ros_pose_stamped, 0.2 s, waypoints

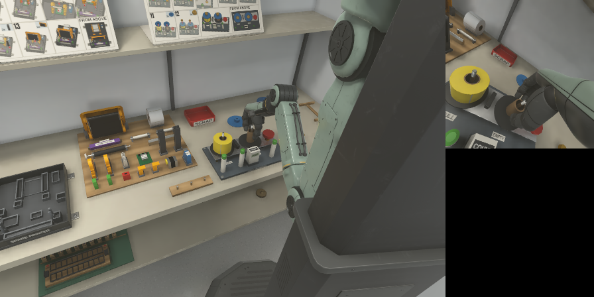R 498 59 85, 0 0 -100, 97 24 0, 38, tips 19 27 149, 31 84 150, 8 85 150, -13 49 79. Base. Camera -332 297 747, 74 -11 -67, -10 -99 6
pose: {position: {x: 0.4981, y: 0.0587, z: 0.0845}, orientation: {x: -0.615, y: -0.789, z: -0.001, w: 0.001}}
gripper: {position: 0.0382}
thumb: {thumb_x: 0.0193, thumb_y: 0.0274, thumb_z: 0.1487}
index: {index_x: 0.0306, index_y: 0.0844, index_z: 0.1500}
middle: {middle_x: 0.0080, middle_y: 0.0849, middle_z: 0.1498}
ring: {ring_x: -0.0133, ring_y: 0.0487, ring_z: 0.0789}
base: {forward: 0.0000, left: 0.0000, turn_left: 0.000}

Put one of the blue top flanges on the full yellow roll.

pose: {position: {x: 0.4984, y: 0.0583, z: 0.1024}, orientation: {x: -0.615, y: -0.789, z: -0.001, w: 0.001}}
gripper: {position: 0.0385}
thumb: {thumb_x: 0.0195, thumb_y: 0.0270, thumb_z: 0.1487}
index: {index_x: 0.0306, index_y: 0.0842, index_z: 0.1500}
middle: {middle_x: 0.0080, middle_y: 0.0847, middle_z: 0.1497}
ring: {ring_x: -0.0133, ring_y: 0.0487, ring_z: 0.0797}
base: {forward: 0.0001, left: 0.0000, turn_left: 0.000}
